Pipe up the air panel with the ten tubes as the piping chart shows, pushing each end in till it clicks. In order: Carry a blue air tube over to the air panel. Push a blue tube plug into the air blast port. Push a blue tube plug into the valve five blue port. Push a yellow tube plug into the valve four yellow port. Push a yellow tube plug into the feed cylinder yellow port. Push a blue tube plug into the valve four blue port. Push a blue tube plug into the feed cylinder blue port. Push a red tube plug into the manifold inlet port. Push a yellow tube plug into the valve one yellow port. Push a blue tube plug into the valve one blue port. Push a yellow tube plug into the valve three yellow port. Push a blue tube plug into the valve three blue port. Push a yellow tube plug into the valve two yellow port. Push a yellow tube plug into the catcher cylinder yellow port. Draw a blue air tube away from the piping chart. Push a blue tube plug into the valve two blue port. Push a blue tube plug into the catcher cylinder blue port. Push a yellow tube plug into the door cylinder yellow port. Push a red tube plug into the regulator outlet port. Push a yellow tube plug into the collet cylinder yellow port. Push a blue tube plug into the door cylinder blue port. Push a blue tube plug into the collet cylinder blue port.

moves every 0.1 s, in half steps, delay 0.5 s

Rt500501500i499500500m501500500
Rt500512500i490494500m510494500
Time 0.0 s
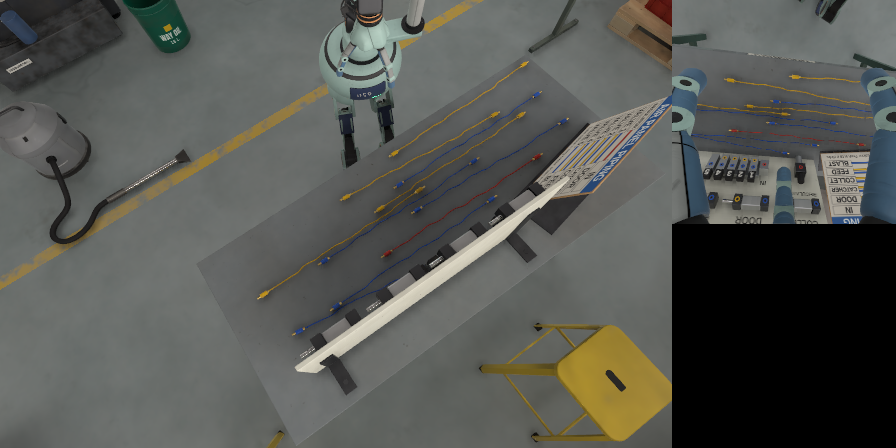C568 R504712446501600500598499518142t500418647i571541647m429541647e503660532

hold
R501500497t500510499i491495499m509495499
Rt500507499i491495499m509495499
Rt500506500i490495500m510495500
Rt500505500i490494500m510494500
Rt500506500i489494500m511494500
Rt500507500i490494500m510494500
Rt500508500i490494500m510494500
Rt500508500i490494500m510494500
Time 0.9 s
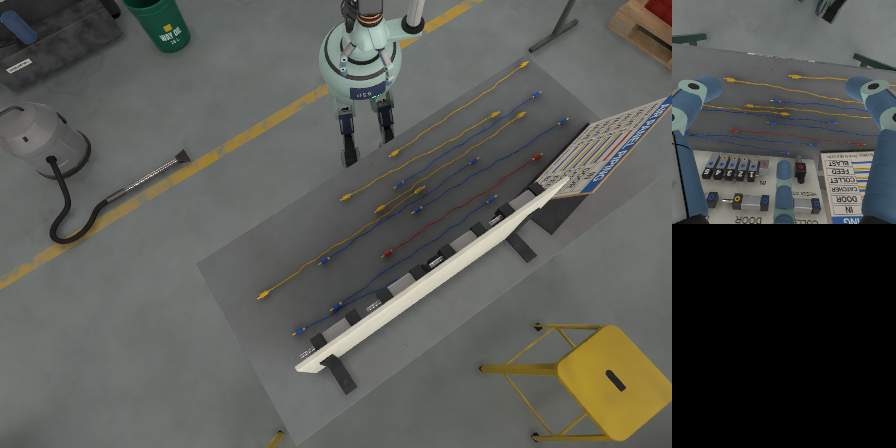C568 R504712446501600500598499518119t500432646i558534647m442534647e503660531

Rt500509500i490494500m510494500
Rt500509500i490494500m510494500
Rt500511500i490494500m510494500
Rt500512500i490494500m510494500
Rt500512500i489494500m511494500
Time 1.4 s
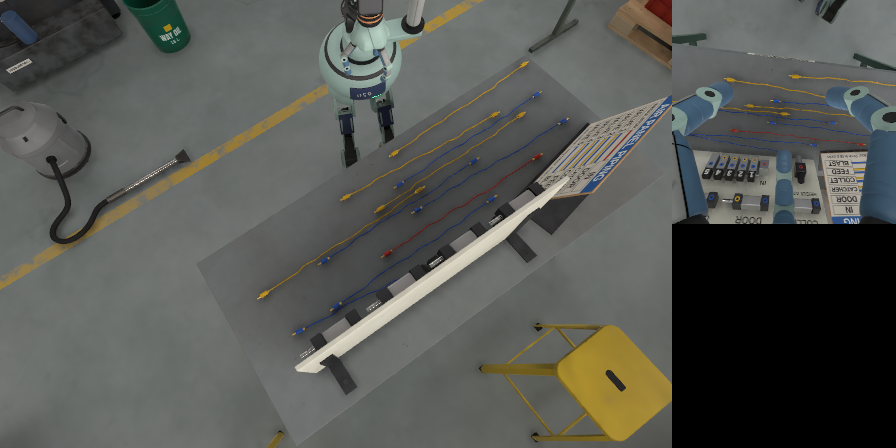C568 R504712446501600500598499518088t500442647i543525647m457525647e503660531

Rt500512500i495497500m505497500
Rt500512500i495497500m505497500
Rt500512500
Rt500502499i494497498m506497498
Rt500504498i491494496m509494496
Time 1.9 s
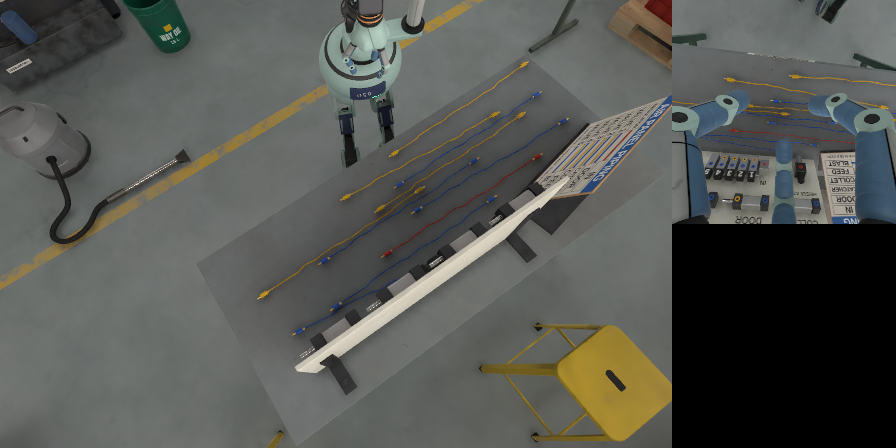C568 R504712446501600500598499518055t500458647i528516647m472516647e503660531

Rt500502499i498499499m502499499
Rt500506499i496498499m504498499
Rt500508498i495497498m505497498
Rt500500501i504502502m496502502
hold
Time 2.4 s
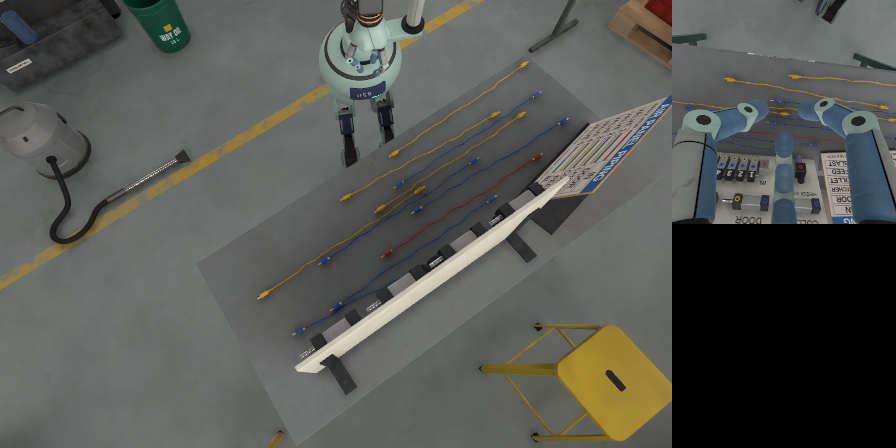C568 R504712446501600500598499518031t500475646i520512646m480512646e503660531

hold
Ri503502501m497502501
B501498502
B503494504
B505490507
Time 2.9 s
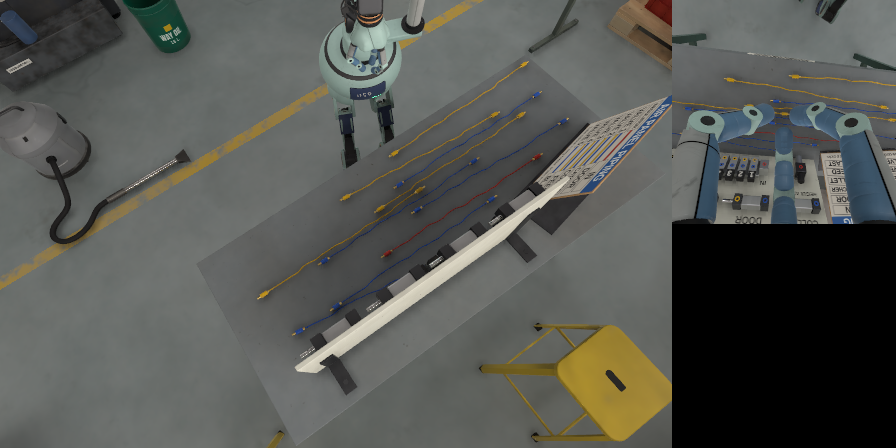C568 R504712446501600500598499518017t500481644i513508644m487508644e503660531

B507486510
B509482513
B511478515
B513475518
B514473520
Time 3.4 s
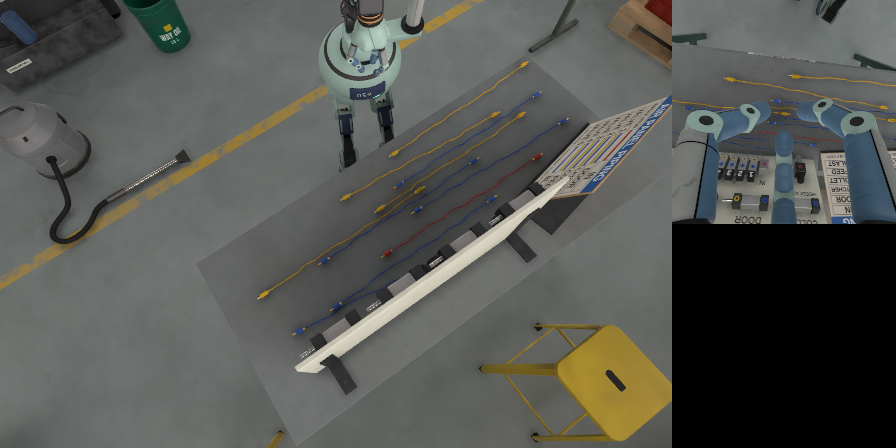C568 R504712445501600500598499518029t500477646i519511647m481511647e502660531

B515470522
B516468523
B518466525
B519464526
B519463527
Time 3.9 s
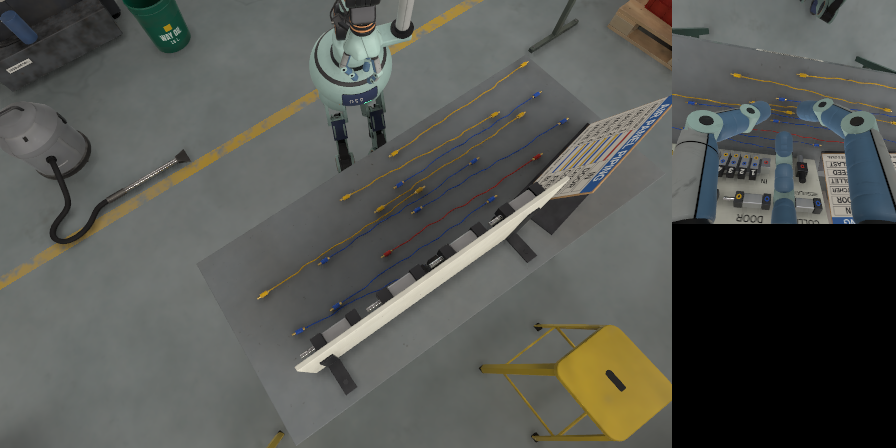C568 R499712438501600500597499523029t500477646i520511647m480511647e493660523

B519462527
B520462527
R501500502 B520462528
B520463527
B519464526
